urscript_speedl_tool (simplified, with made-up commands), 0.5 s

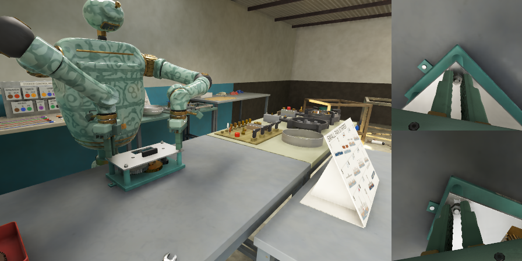R -318 300 759, 0 100 -1, 15 1 99, 12. L -67 301 853, 0 100 0, -19 0 -98, 12. Base. Camera 399, 0 26 96, 100 -1 0

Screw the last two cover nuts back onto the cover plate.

right: speedl(in_tool([0.000, -0.001, 0.000, 0.00, 0.00, 2.17]), a=5)
right: rq_move(254)
left: speedl(in_tool([0.000, -0.001, 0.000, -0.01, -0.02, 2.16]), a=5)
left: rq_move(254)
set_base([0.000, 0.000, 0.000])
